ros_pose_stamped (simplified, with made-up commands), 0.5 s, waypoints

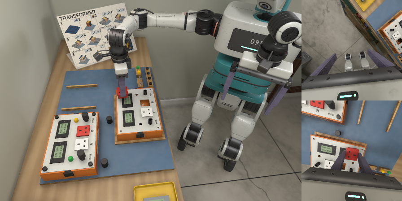R 434 -466 128, 0 0 -100, -77 -63 0, 49. L 440 22 293, 0 0 -100, 0 -100 0, 128. Base. Camera 1001 -63 771, -63 -29 -72, -45 89 4
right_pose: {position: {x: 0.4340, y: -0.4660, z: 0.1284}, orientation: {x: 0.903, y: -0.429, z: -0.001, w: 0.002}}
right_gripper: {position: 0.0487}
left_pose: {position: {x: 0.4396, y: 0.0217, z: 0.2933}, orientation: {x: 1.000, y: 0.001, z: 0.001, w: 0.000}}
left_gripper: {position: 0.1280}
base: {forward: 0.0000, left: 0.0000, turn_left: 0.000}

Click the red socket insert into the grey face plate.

right_pose: {position: {x: 0.4227, y: -0.4244, z: 0.1348}, orientation: {x: 0.989, y: -0.150, z: -0.004, w: 0.000}}
right_gripper: {position: 0.0367}
base: {forward: 0.0002, left: 0.0000, turn_left: 0.000}
